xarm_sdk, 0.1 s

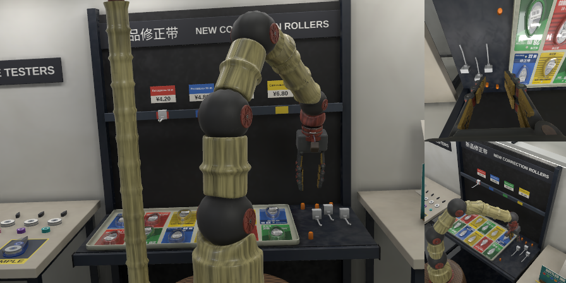R 588 -212 137, 26 4 -96, -9 100 1, 48. Base. Camera -988 -133 566, 97 15 -18, 14 -99 -5
arm.set_servo_cartesian([587.9, -212.5, 137.4, 179.3, 15.2, -174.7])
arm.set_gripper_position(312)
base.move(0.0, 0.0, 0.0)

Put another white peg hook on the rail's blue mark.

arm.set_servo_cartesian([595.0, -234.5, 111.3, 180.1, 15.2, -175.4])
